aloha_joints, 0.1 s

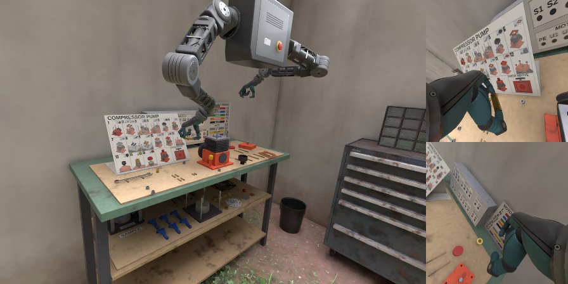R joints -65 47 46 140 68 -51 -12, 299 -378 382, 0 1 -100, 91 42 0, 25, tips 16 19 106, 16 75 107, 6 43 74, -10 40 66. L joints -24 47 -52 124 -32 -82 108, 203 227 161, 0 0 -100, -81 -58 0, 27, tips 16 -19 106, 16 -76 107, 6 -45 64, -10 -42 57. Torso joints 699. Base. Camera -636 908 425, 68 -70 -24, -70 -71 6
[-0.415, 0.824, -0.913, 2.172, -0.552, -1.432, 1.879, 0.28, 0.016, -0.019, 0.106, 0.016, -0.076, 0.107, 0.006, -0.045, 0.064, -0.010, -0.042, 0.057, -1.136, 0.828, 0.797, 2.452, 1.185, -0.889, -0.218, 0.26, 0.016, 0.019, 0.106, 0.016, 0.075, 0.107, 0.006, 0.043, 0.074, -0.010, 0.040, 0.066, 0.699, 0.000, 0.000, 0.000]

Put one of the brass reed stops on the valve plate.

[-0.416, 0.833, -0.981, 2.301, -0.611, -1.473, 1.737, 0.12, 0.016, -0.021, 0.106, 0.016, -0.073, 0.106, 0.006, -0.045, 0.064, -0.010, -0.042, 0.057, -1.137, 0.828, 0.797, 2.452, 1.184, -0.889, -0.218, 0.26, 0.016, 0.019, 0.106, 0.016, 0.075, 0.107, 0.006, 0.043, 0.074, -0.010, 0.040, 0.066, 0.699, 0.000, 0.000, 0.000]
